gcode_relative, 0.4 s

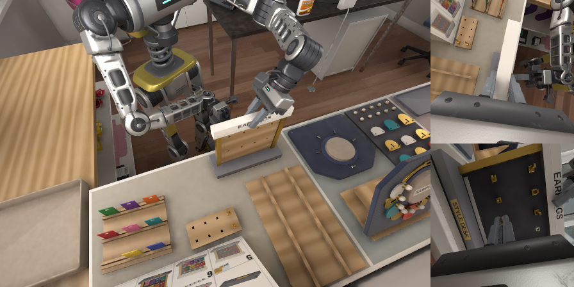R 450 -85 918, 96 -29 0, 0 0 100, 5. L 500 -98 1048, -24 -44 -86, -87 49 0, 26. Base. Camera 677 -439 1491, -38 40 -83, 76 65 -3

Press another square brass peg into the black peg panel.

T1 G91 G1 X14.6 Y-7.9 Z0.5 A-0.4 B0.3 C0.0 S0.0
T2 G91 G1 X-0.7 Y-0.9 Z-6.0 A0.0 B0.0 C0.0 S0.0
